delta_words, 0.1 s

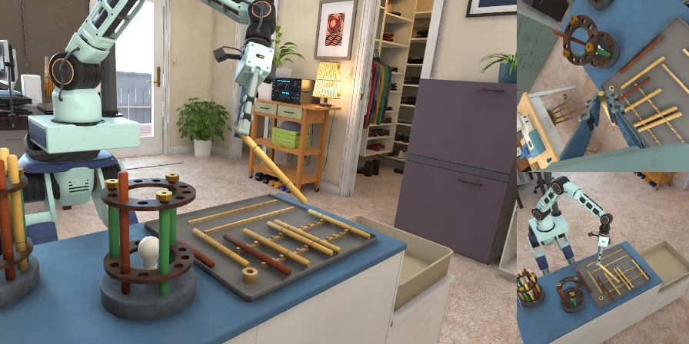R -27 114 814, -10 87 -48, -28 44 85, 15. Base. Camera 1131, 2 25 97, 100 -7 0

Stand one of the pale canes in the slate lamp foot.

R left 29 up 35 near 42 tipnear 3 ccw 8 tipleft 9 close 15 B500500500
